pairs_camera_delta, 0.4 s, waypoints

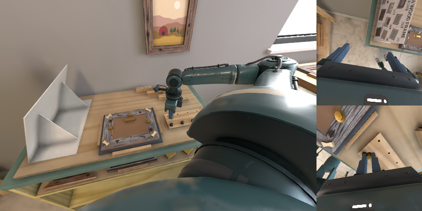R 66 49 607, 0 74 67, 29 -64 71, 14. L -580 -11 175, -7 47 88, 98 -13 15, 110. Base. Head -45 42. Camera 523, 0 -74 -67

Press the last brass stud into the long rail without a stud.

R: position x=-130 y=+41 z=-55 rotation rx=-0.1 ry=-0.1 rz=+0.1 grip=-14 | L: position x=+0 y=+0 z=+0 | base forward=+0 left=+0 turn_left=+0.0 | head pan=+0.1 tilt=+0.0
